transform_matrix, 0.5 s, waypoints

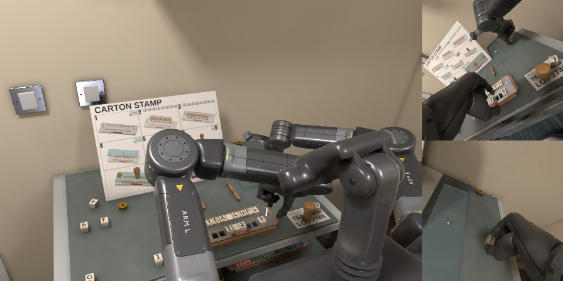R 671 -255 32, 4 -2 -100, 89 -45 4, 11, tips 15 28 124, 15 64 126, 6 44 74, -10 40 66, -22 39 60. L 377 -94 119, 4 7 -100, -100 0 -4, 16, tips 15 -25 125, 15 -69 126, 7 -43 74, -10 -40 66, -21 -39 59. Base. Camera -158 330 723, 78 -34 -52, -38 -93 4
right matrix: 0.455 0.890 0.038 0.671 0.891 -0.454 -0.023 -0.255 -0.003 0.045 -0.999 0.032; gripper: 0.011; thumb: 0.015 0.028 0.124; index: 0.015 0.064 0.126; middle: 0.006 0.044 0.074; ring: -0.010 0.040 0.066; little: -0.022 0.039 0.060
left matrix: 0.007 -0.999 0.039 0.377 -0.998 -0.005 0.068 -0.094 -0.068 -0.040 -0.997 0.119; gripper: 0.016; thumb: 0.015 -0.025 0.125; index: 0.015 -0.069 0.126; middle: 0.007 -0.043 0.074; ring: -0.010 -0.040 0.066; little: -0.021 -0.039 0.059
base: 0.000 0.000 0.000

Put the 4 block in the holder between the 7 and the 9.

right matrix: 0.455 0.890 0.038 0.671 0.891 -0.454 -0.023 -0.255 -0.003 0.045 -0.999 0.036; gripper: 0.000; thumb: 0.016 0.040 0.122; index: 0.017 0.052 0.122; middle: 0.006 0.044 0.071; ring: -0.010 0.040 0.063; little: -0.020 0.039 0.056
left matrix: 0.008 -0.999 0.040 0.379 -0.998 -0.005 0.068 -0.091 -0.067 -0.041 -0.997 0.119; index: 0.015 -0.068 0.126; middle: 0.006 -0.043 0.074; little: -0.021 -0.040 0.059
